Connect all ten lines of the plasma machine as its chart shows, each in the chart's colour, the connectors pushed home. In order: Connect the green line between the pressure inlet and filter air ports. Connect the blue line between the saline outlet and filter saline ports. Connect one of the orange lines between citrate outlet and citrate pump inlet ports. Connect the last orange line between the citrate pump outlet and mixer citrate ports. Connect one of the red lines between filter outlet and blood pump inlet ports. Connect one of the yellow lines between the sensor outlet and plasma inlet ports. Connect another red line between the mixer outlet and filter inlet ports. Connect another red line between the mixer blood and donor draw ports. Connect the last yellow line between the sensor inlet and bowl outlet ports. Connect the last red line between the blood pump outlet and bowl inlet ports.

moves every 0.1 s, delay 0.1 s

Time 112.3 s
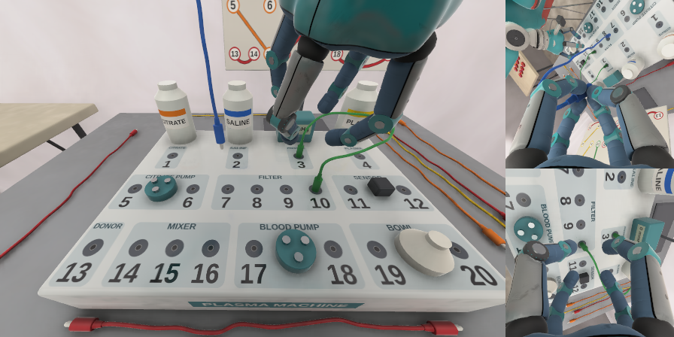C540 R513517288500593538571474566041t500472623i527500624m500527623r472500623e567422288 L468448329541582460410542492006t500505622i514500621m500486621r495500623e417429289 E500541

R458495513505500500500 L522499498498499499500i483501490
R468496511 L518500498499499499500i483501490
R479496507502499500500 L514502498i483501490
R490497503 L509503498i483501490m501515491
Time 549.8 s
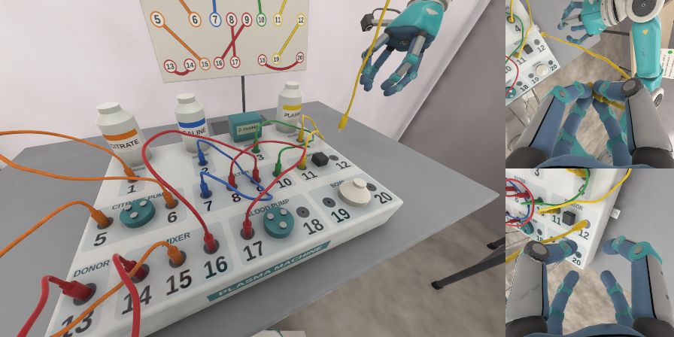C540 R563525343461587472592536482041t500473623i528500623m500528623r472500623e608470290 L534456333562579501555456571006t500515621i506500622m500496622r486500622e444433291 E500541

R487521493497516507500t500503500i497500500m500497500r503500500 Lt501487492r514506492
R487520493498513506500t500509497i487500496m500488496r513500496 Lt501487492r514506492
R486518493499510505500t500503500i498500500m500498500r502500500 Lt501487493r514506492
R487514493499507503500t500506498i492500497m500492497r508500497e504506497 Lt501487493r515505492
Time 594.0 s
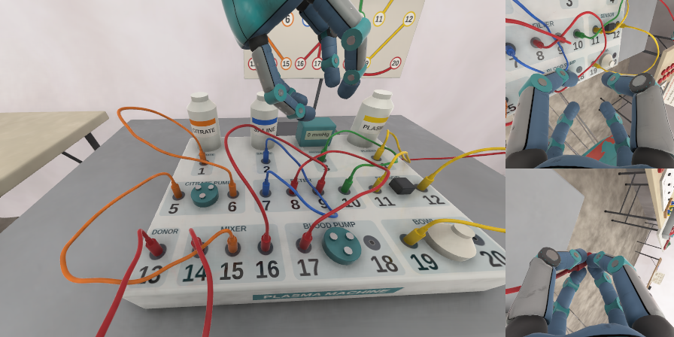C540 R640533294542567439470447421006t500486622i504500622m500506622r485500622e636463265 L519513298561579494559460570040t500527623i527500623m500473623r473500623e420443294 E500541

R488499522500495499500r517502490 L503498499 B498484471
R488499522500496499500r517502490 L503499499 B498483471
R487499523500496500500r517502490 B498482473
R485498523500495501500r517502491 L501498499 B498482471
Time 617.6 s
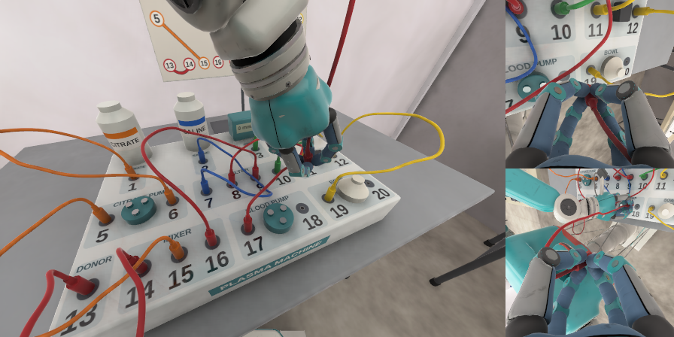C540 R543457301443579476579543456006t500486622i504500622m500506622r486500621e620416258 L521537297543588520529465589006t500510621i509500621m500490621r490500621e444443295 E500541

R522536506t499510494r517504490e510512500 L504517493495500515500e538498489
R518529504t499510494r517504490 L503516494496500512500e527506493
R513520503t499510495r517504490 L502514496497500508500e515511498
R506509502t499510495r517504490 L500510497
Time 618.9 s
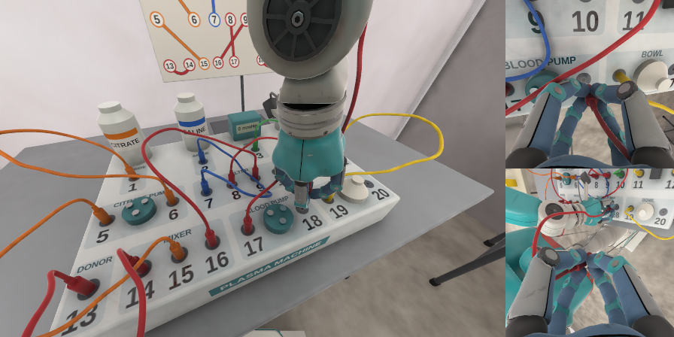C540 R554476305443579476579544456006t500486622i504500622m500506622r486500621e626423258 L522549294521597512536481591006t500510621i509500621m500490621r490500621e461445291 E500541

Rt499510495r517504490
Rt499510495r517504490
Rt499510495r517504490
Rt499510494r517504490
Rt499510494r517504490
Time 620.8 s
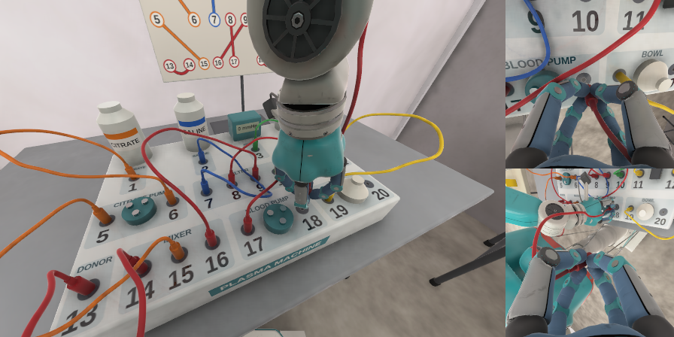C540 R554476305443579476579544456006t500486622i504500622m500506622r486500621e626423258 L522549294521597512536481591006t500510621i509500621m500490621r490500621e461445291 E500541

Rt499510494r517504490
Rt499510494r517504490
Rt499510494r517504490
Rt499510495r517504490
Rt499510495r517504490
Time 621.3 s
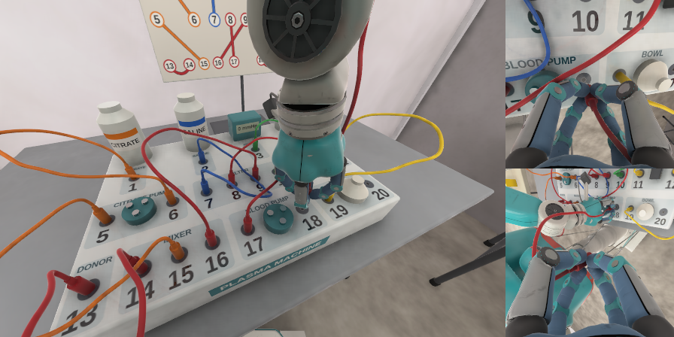C540 R554476305443579476579544456006t500486622i504500622m500506622r486500621e626423258 L522549294521597512536481591006t500510621i509500621m500490621r490500621e461445291 E500541

Rt499510495r517504490
Rt499510495r517504490
Rt499510495r517504490
Rt499510494r517504490
Rt499510494r517504490
Rt499510494r517504490 L501502499499500501500
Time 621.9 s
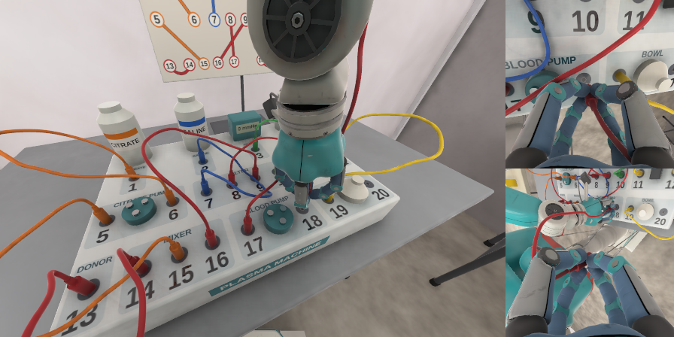C540 R554476305443579476579544456006t500486622i504500622m500506622r486500621e626423258 L522549294521597512536481591006t500510621i509500621m500490621r490500621e461445291 E500541

Rt499510495r517504490 L501506499498500502500
Rt499510495r517504490 L501507499498500502500
Rt499510495r517504490 L500507499e499512503
Rt499510495r517504490 L500507499e496513504
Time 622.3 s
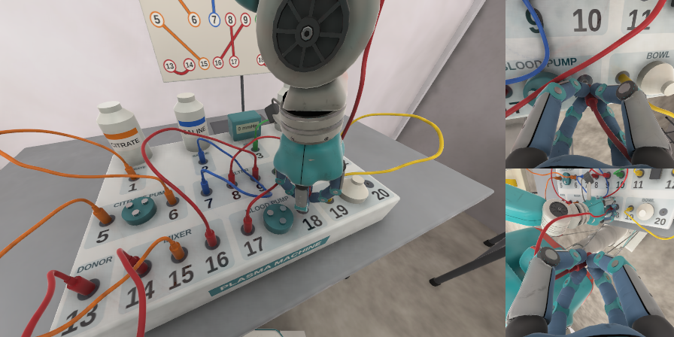C540 R554476305443579476579544456006t500486622i504500622m500506622r486500621e626423258 L523551294519598509536484592006t500510621i509500621m500490621r490500621e461448291 E500541

Rt499510495r517504490 L500506499e495512504
Rt499510494r517504490 L500503499
Rt499510494r517504490 L500502499
Rt499510494r517504490
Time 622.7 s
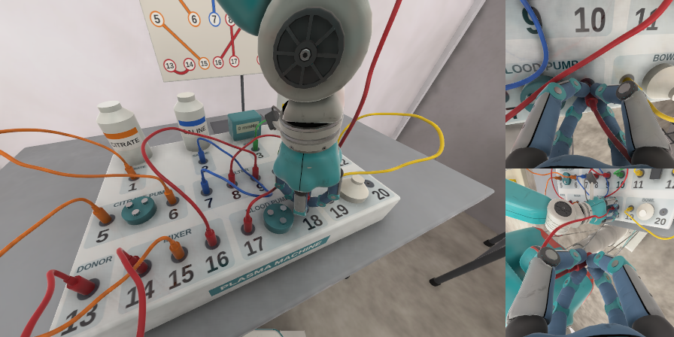C540 R554476305443579476579544456006t500486622i504500622m500506622r486500621e626423258 L523554294519598509536484592006t500510621i509500621m500490621r490500621e460452293 E500541

R500499499t499510495r517504490
Rt499510495r517504490
Rt499510495r517504490 L500503499
Rt499510495r517504490 L500506500
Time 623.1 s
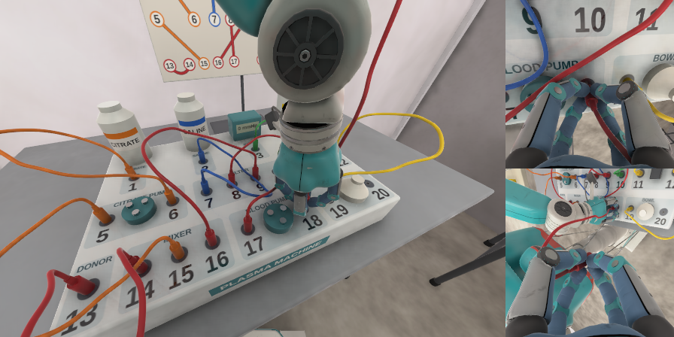C540 R554476305443579476579544456006t500486622i504500622m500506622r486500621e626423258 L523554294519598509536484592006t500510621i509500621m500490621r490500621e460452293 E500541

Rt499510494r517504490 L500509500
Rt499510494r517504490 L499512500
Rt499510494r517504490 L499511500
Rt499510495r517504490 L499511501
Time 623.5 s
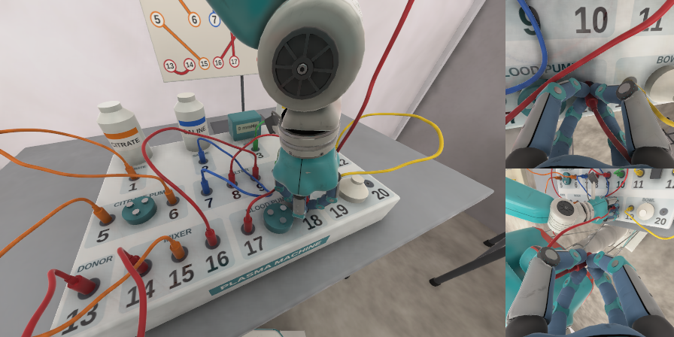C540 R554476305443579476579544456006t500486622i504500622m500506622r486500621e626423259 L523555294519598509536484592006t500510621i509500621m500490621r490500620e460454293 E500541

Rt499510495r517504490
Rt499510495r517504490 L499509501
Rt499510495r517504490 L499506501
Rt499510494r517504490 L499503501
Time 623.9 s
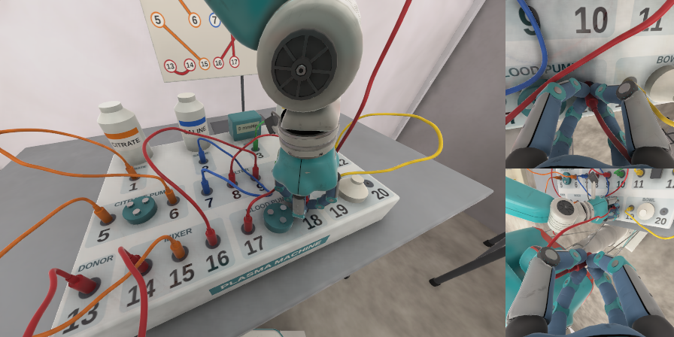C540 R554476305443579476579544457006t500486622i504500622m500506622r486500621e626423259 L523555294519598509536484592006t500510621i509500621m500490621r490500620e460454293 E500541

Rt499510494r517504490 L499502501
Rt499510494r517504490
Rt499510495r517504490
Rt499510495r517504490
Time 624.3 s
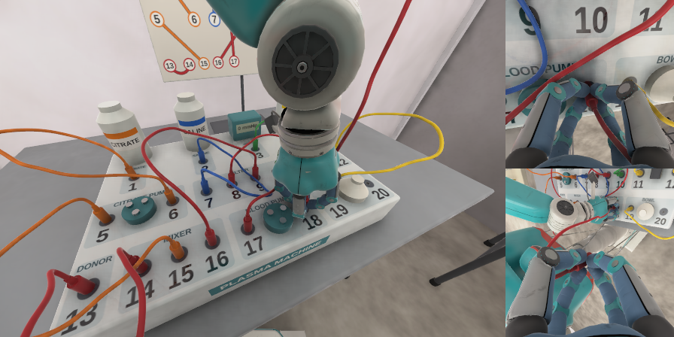C540 R554476305443579476579544456006t500486622i504500622m500506622r486500621e626423258 L523555294519598509536484592006t500510621i509500621m500490621r490500620e460454293 E500541

Rt499510495r517504490 Lr541500452
Rt499510495r517504490 Lt500474477i464500462m500537462r536500463
Rt499510494r517504490 Lt500490493i483500487m500517487r517500488
Rt499510494r517504490 Lt500508501i507500500m500493500r493500501
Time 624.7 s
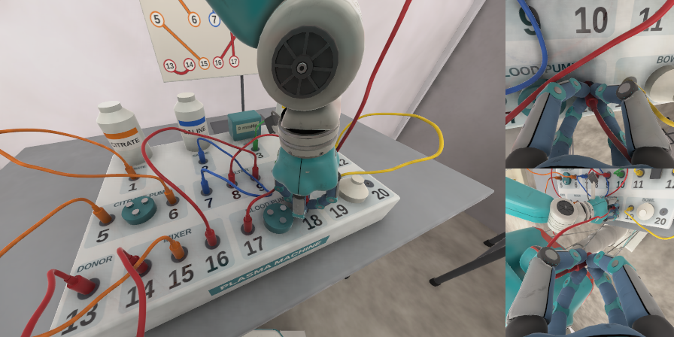C540 R554476305443579476579544456006t500486622i504500622m500506622r486500621e626423258 L523555294519598509536484592006t500510621i509500621m500490621r490500621e460454293 E500541

Rt499510494r517504490 L499502501t500512502i513500502m500487502r488500502
Rt499510495r517504490 Lt500513503i514500503m500486503r487500503
Rt499510495r517504490 Lt500508502m500490503
Rt499510495r517504490 Lt500502500i504500501m500495501r497500501
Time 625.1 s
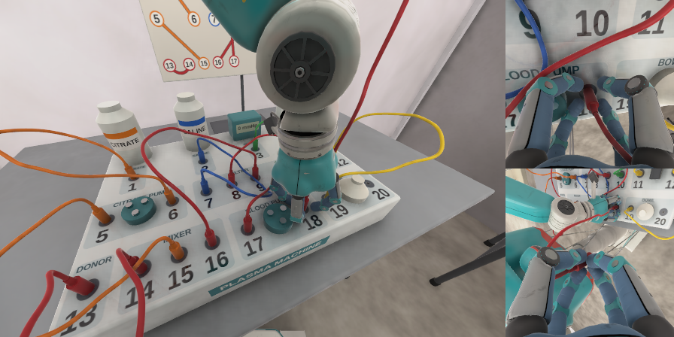C540 R554476305443579476579544456006t500486622i504500622m500506622r486500621e626423258 L522556294519598509536484592028t500522623i520500622m500481622r479500623e460454293 E500541

Rt499510495r517504490 Lt500499500i503500501m500496501
Rt499510494r517504490 L498496498m500496501
Rt499510494r517504490 L496491497r501500500
Rt499510494r517504490 L491480496i501500501m500499501
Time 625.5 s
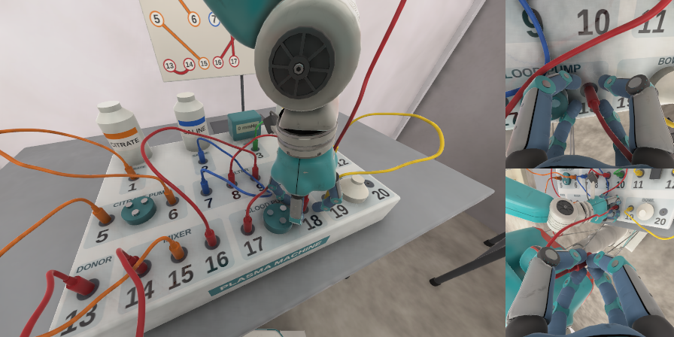C540 R554476305443579476579544456006t500486622i504500622m500506622r486500621e626423258 L522555294519598509536484592032t500522623i522500623m500477623r478500623e460453293 E500541

Rt499510495r517504490 L485470493m500501500
R500501499t499510495r517504490 L480462491m500502500
R501505500t499510495r517504490 L476457489t500503500i502500500m500499500r497500500
R503518501t499510495r517504490 L476454489t500505500i504500500m500496500r495500500e472460492
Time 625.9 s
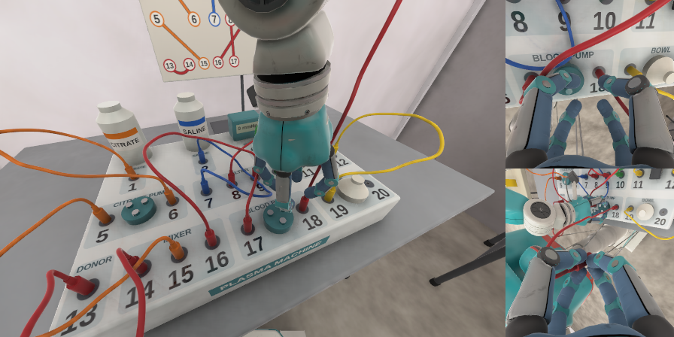C540 R554476305443579476579544456006t500486622i504500622m500506622r486500621e626423258 L515541291519598509536484592031t500522623i523500624m500477623r478500623e453443293 E500541

R504532502t499510494r517504490 L478453490e472461489
R506543503t499510494r517504490 L483458492
R507550504501500500500t499510494r517504490 L487465494
R507552505t499510495r517504490e501519514 L492478497
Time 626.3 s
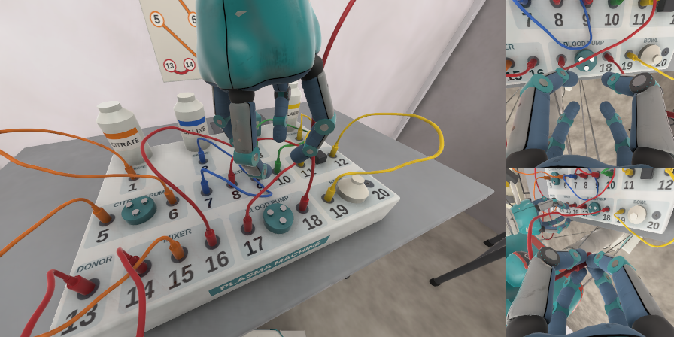C540 R556492306443579476579544457006t500486622i504500622m500506622r486500621e627428261 L506523287519598510536484592040t500527623i527500624m500474623r474500623e441426289 E500541

R507550504t499510495r517504490e499518515 L497489498
R506550503t499510495r517504490e498520516 L499496499
R505551502501500500500t499510495r517504490e497523517
R504552502t499510494r517504490e497524516
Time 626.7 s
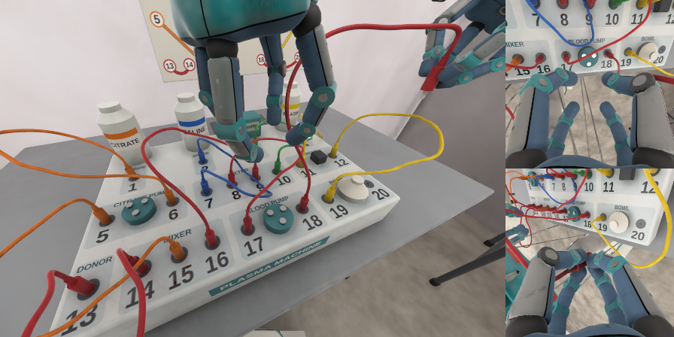C540 R558515308443579476579544457006t500486622i504500622m500506622r486500621e627436268 L504519287519598509537484592040t500527623i527500624m500473623r473500623e437423287 E500541

R503552502t499510494r517504490e496528517
R503548501501500501500t499510494r517504490e496528515
R502543501t499510495r517504490
R501536500t500511494r516500491
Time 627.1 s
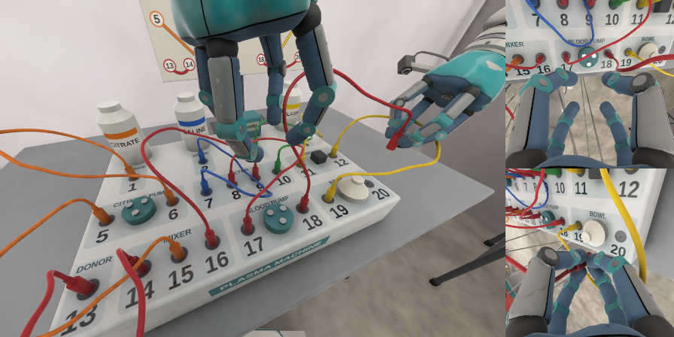C540 R560538309442578477578545457006t500486621i504500622m500506622r486500621e625448275 L504519287519598509536484592040t500527623i527500624m500473623r473500623e437423287 E500541

R501528499
R501519499
R500511500
R499505500
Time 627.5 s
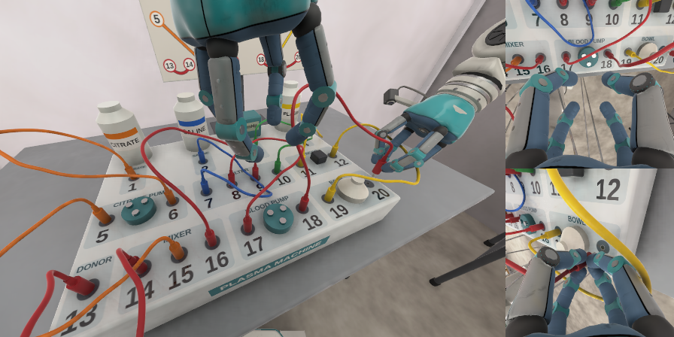C540 R560549309442578477578546457006t500486622i504500622m500506622r486500621e624457279 L504519287519598509536484592040t500527623i527500624m500473623r473500623e437423287 E500541

hold
hold
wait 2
R500502498501500498500
R500505498503500496500
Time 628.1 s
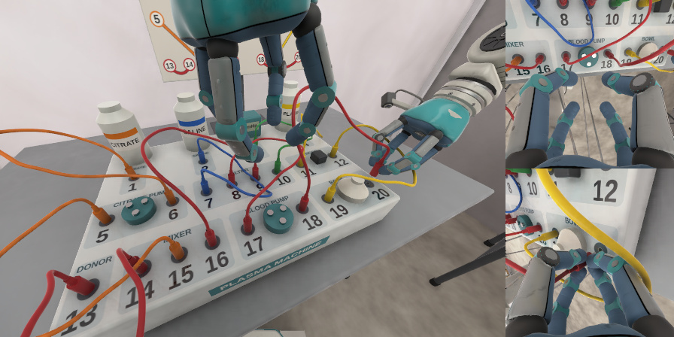C540 R560551309442578477578546457006t500486622i504500622m500506622r486500621e623458279 L504519287519598509536484592040t500527623i527500624m500473623r473500623e437423287 E500541

R500507498
R500507499
R500507500
R500505499
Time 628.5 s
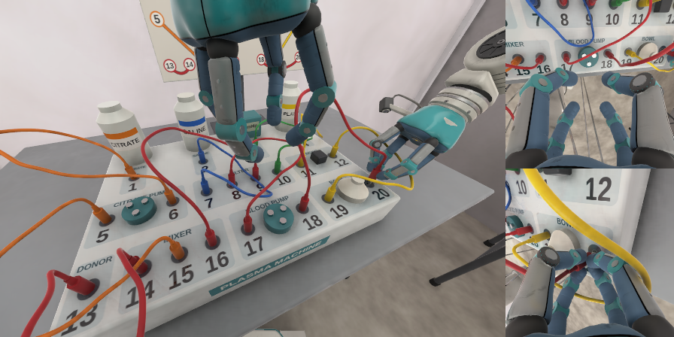C540 R560554309445581479580544459006t500486622i504500622m500506622r486500621e622459280 L504519287519598509536484592040t500527623i527500624m500473623r473500623e437423287 E500541

R500503499t500512494i481500486m500479486r517500490
Rt500514492i478500483m500477483r520500488
Rt500516491i476500481m500475481r522500486
Rt500516490i475500480m500473479r524500485
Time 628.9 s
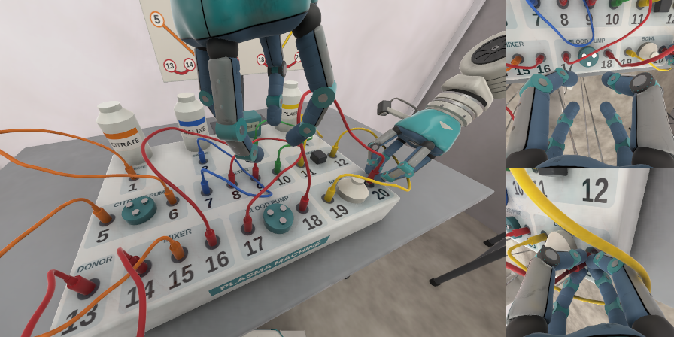C540 R560555309444581479580544459006t500486621i503500622m500506622r486500621e622460280 L504519287519598509536484592040t500527623i527500624m500473623r473500623e437423287 E500541

hold
hold
hold
hold
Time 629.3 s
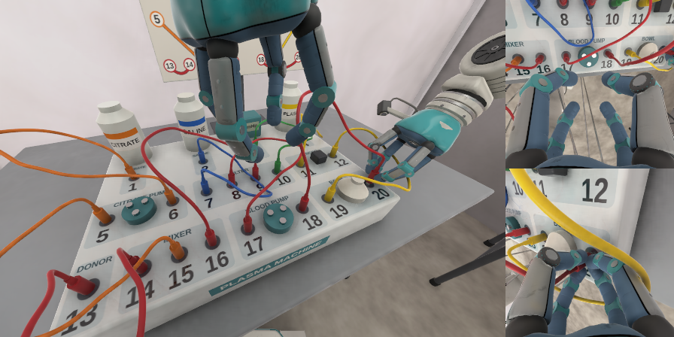C540 R560555309444581479580544459005t500487621i503500621m500506622r485500621e622460280 L504519287519598509536484592040t500527623i527500624m500473623r473500623e437423287 E500541

R500504499
R499508499500500499500
R499511499
R500513498
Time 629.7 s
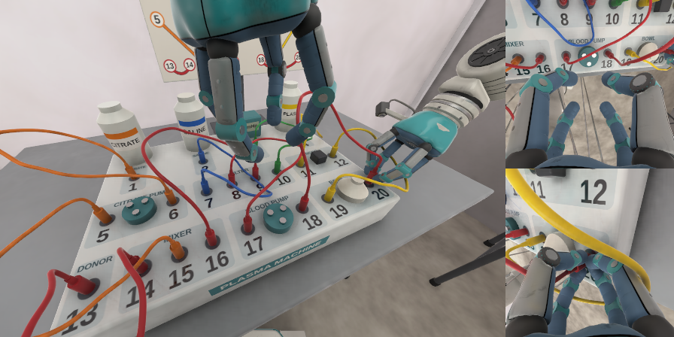C540 R560557309445581479580544459005t500487621i503500621m500506622r485500621e622461281 L504519287519598509536484592040t500527623i527500624m500473623r473500623e437423287 E500541

hold
R500507499
R500503499
R499500498
